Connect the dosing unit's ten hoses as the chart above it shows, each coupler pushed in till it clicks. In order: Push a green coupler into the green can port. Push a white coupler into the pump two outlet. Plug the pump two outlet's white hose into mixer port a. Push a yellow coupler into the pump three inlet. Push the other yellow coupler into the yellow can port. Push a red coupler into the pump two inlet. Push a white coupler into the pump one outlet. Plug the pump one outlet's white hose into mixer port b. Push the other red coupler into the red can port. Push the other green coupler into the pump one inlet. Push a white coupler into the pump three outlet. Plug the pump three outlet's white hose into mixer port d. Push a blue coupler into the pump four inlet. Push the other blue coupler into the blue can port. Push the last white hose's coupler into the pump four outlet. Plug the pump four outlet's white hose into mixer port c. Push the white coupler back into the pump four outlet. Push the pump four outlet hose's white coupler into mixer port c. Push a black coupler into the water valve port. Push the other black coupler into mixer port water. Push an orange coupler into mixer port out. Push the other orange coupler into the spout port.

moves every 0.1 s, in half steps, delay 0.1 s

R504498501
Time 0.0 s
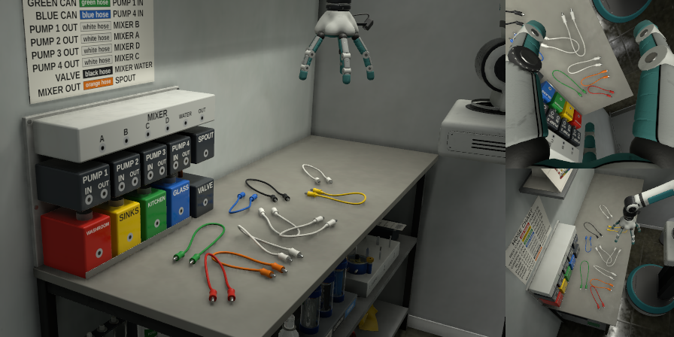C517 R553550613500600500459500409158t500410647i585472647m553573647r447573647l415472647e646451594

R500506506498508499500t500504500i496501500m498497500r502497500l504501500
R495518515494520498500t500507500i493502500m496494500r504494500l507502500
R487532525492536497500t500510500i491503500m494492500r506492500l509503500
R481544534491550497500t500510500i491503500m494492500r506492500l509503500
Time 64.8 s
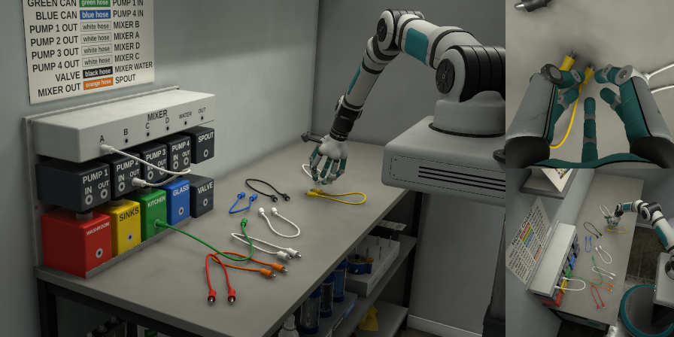C517 R564648710475595519580510560032t500476647i523492647m514519647r486520646l477493647e594524621

hold
hold
hold
R499496496
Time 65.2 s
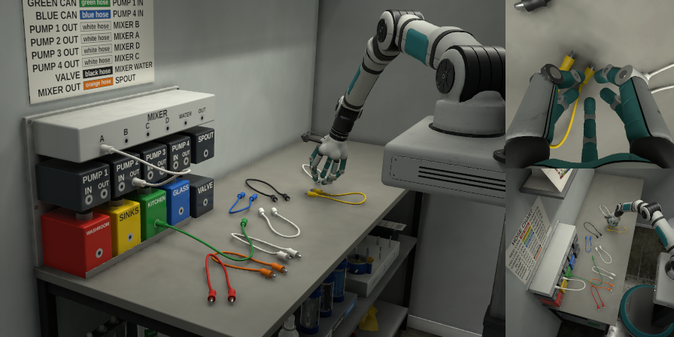C517 R564648710475595518580510560032t500476647i523492647m514519647r486520646l477493647e594524621

R498494495
hold
hold
R501498496
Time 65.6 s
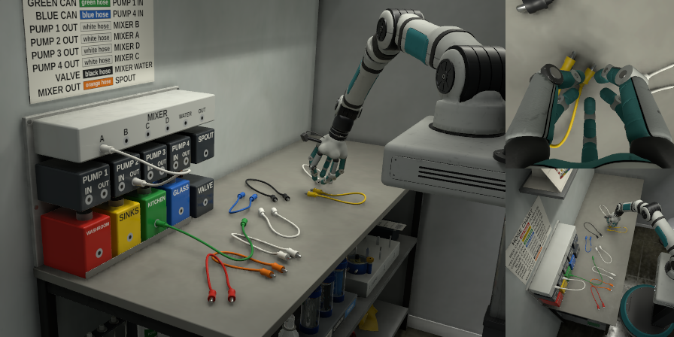C517 R563648710475595519580510560032t500476647i523492647m514519647r486520646l477493647e594524621

hold
R501506498
R497522501
R495538502
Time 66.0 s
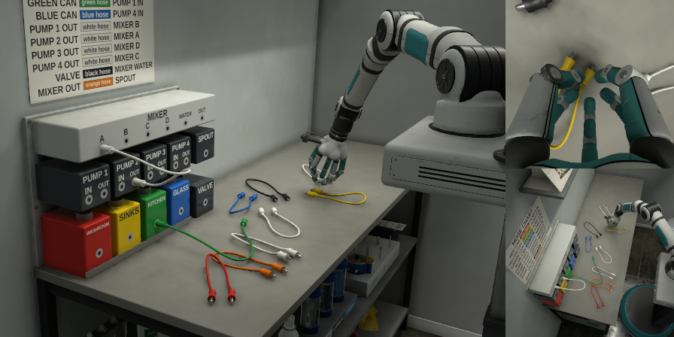C517 R563649710475595518580510560032t500476647i523492647m514519647r486520646l477493647e594524621

R495542502
R497538501
R500532500
R501524496
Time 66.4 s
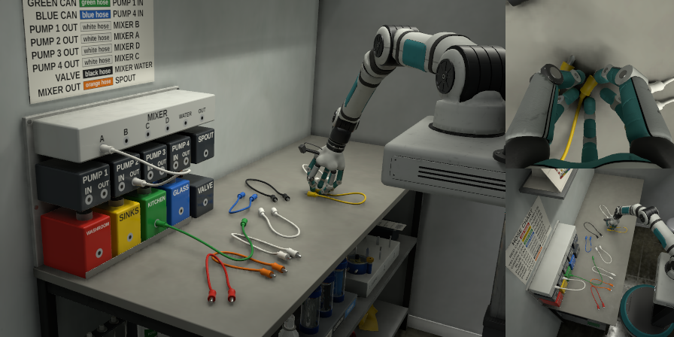C517 R562658711475595518580510560032t500476647i523492647m514519647r486520646l477493647e593533622

R501516496t500502500i499500500m499499500l500500501
Rt500505500i495502500m498496500r501498502l502502502
R499514496i498501500l501502502
Rr500499502l496500501
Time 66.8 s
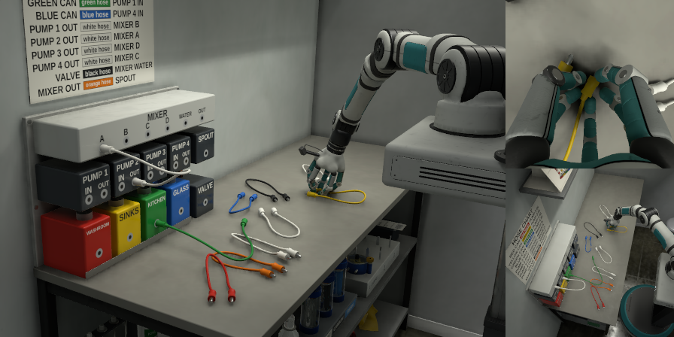C517 R563659711475595519580509560026t500479647i525492648m513517647r489516645l482493645e593536622

Rt500502498i493503496m497497497r499499499l501502499
R499512496505500508500t500506496i486505493m494493494r502495496l506504496
R501510492512500519500t500509494i481507490m491488491r506490493l512506493
R505508493514500520500t500513493i474508486m489485489r510485490l518507489
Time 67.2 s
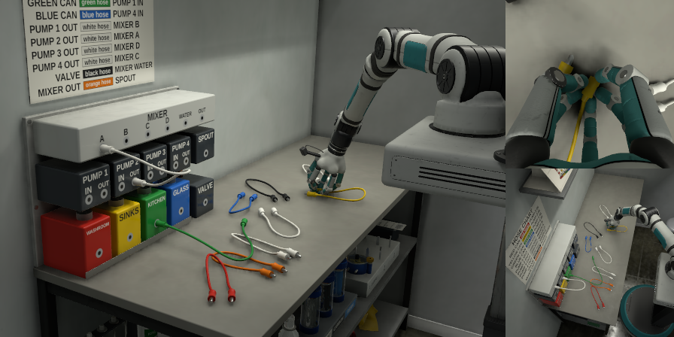C517 R562660711470593522579511560017t500484644i524492647m509512643r491515644l484494644e594535622

R505504493511500517500t500514492i469510481m487482486r512481486l522509486
R503502492510500514500t500513492i470510481
R505504493510500512500t500513491i474508483r512481486l522509485
R504502495505500508500
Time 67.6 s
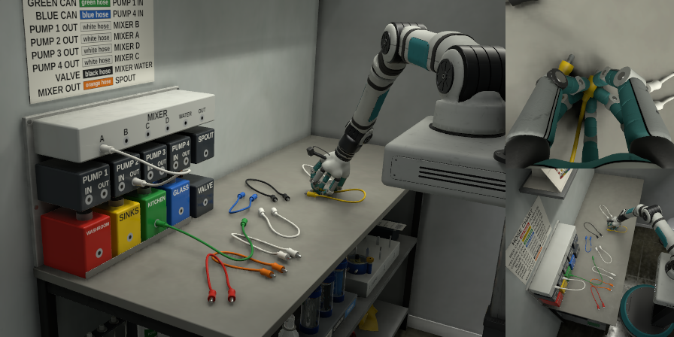C517 R563660711459586530578515561013t500487643i519494645m508510643r492514643l485493643e598532622

hold
hold
hold
hold
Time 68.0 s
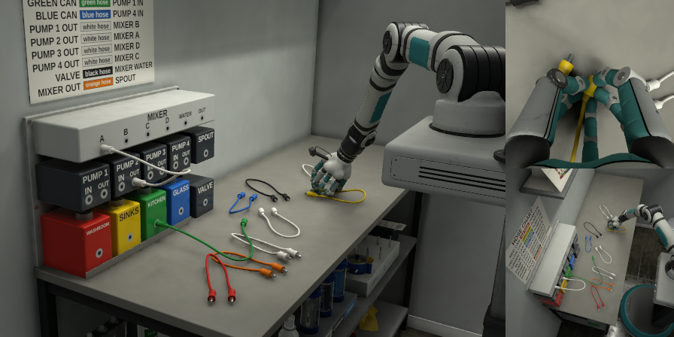C517 R563660711457585531577516561012t500486643i519494645m508510643r492514643l486493643e599531623

R501500496
R501484496
R501462496
R501450498t500512493i475508484m488484487r511483488l520509487
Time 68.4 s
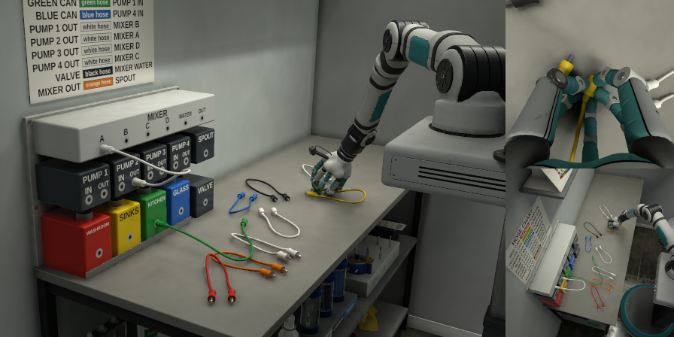C517 R563658711457585531577517561012t500486643i519494645m508510643r492514643l485493643e599530623

R501454496t500508496i481506490m492490493r507488493l514507492
R499472496i481506489m492490492
R501488498r507487492
R501496498m492489492l515507491
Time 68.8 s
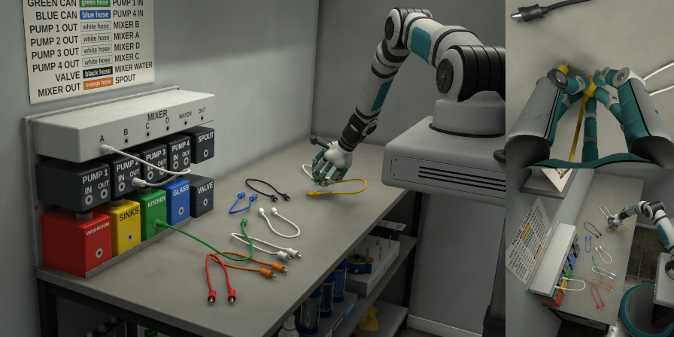C517 R563650710457585531577516561013t500486644i519494646m508510643r491514644l485493644e599523621

hold
hold
R501480496500502500500
R501456496499504502500
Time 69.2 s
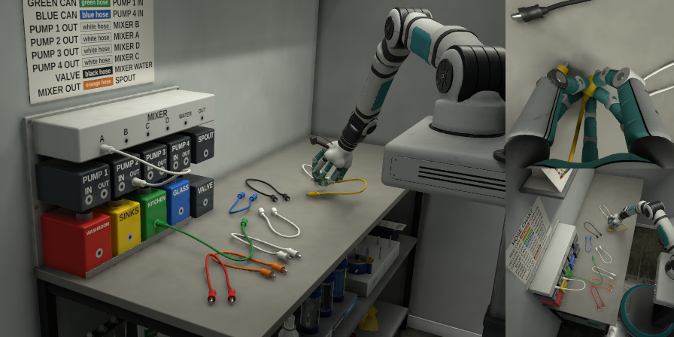C517 R563650710457585531577517561013t500486644i519494646m508510643r491514644l485493644e599523621

R499426497497504501500
R498406493r508487492
R485396482498504499500t500510494i479506487m491487490r510485490l518508489
R472396466497506501500t500512492i476507484m489485487r511483487l521509486
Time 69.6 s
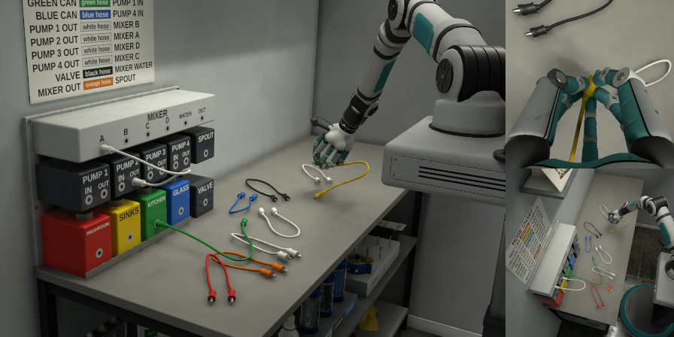C517 R563633710458585531579518559013t500486644i519494646m508510643r491514644l485493644e599511618

R453406449496510501500t500514491i474508482m488483485r513481485l523510484
R439420433493514502500
R430438423493516502500
R426450418492516504500t500513492i475508484m488484487r511482487l521509486
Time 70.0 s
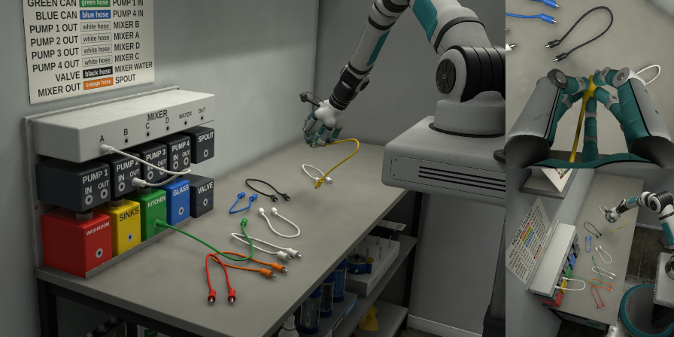C517 R551614698460586532584520551012t500487643i519494646m508510643r492514643l485493644e594492608

R423466414492512504500t500508495i481506489m492490492r507488492l515507491
R421478414493510502500
R421486414496506501500
R420490411496502501500
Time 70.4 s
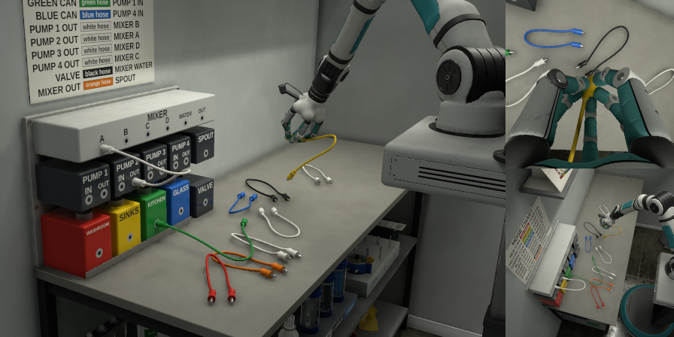C517 R534608680461587532588524541013t500486644i519494646m508510643r492514644l485493644e586480596

R420492411498498499500
R419490413501496498500
R421490414503492499500
R422490412506486500500
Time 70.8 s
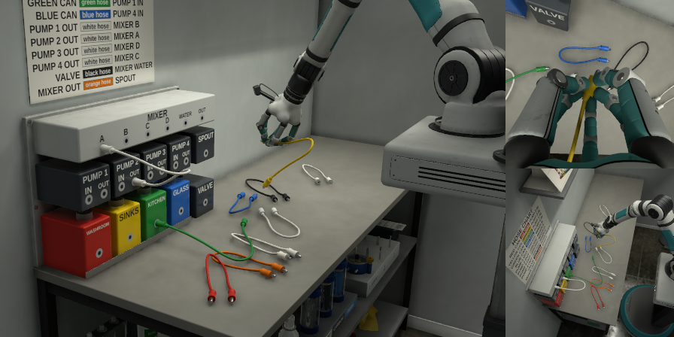C517 R515606661462587531587523543013t500486644i519494646m508510643r492514644l485493644e578475586

R422492412509484499500
R421492414509482499500
R421492414509480499500
R420490415511480500500
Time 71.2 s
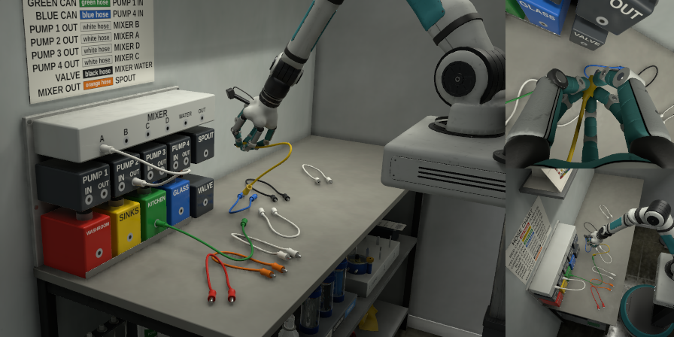C517 R497605642459585532581519555013t500486644i519494646m508510643r492514644l485493644e570473577

R421490414513480500500
R421490414512480502500
R421496414512480502500
R420502415512480502500
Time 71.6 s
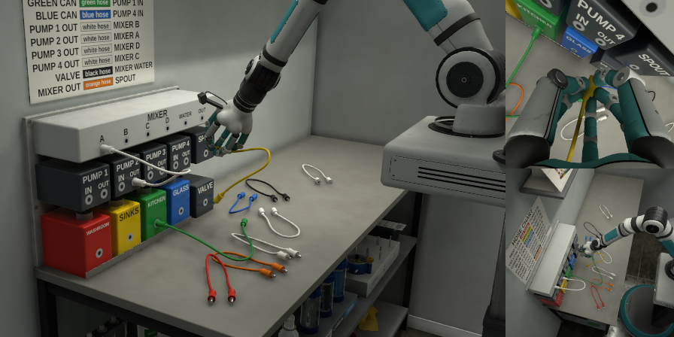C517 R479603623454582533572513568013t500486644i519494646m508510643r492514644l485493644e563472568

R422516416509480503500
R425530419508484503500
R432538428502494505500t500510494i478506487m491487490r510485490l518508488
R443538441495506509500t500512492i476507484m489485487r511483487l521509485
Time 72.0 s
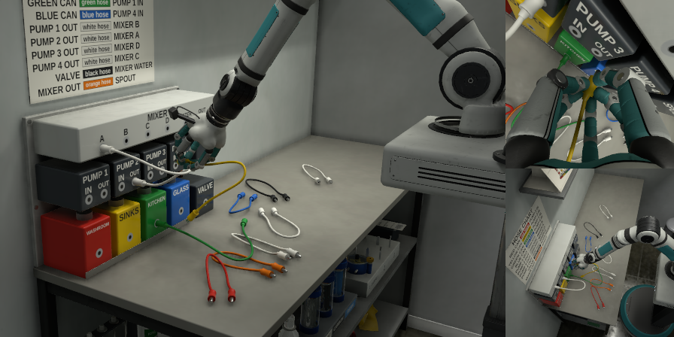C517 R461609605449579533563509577013t500486644i519494646m508510643r492514644l485493644e553477561

R459532455490512509500t500514491i473508482m488483486r513481485l523510483
R473522469490514509500
R487510484493510508500t500512492i475507483m488485487r511483487l521509485
R496502494t500508495i481505488m492490492r507488492l515507490
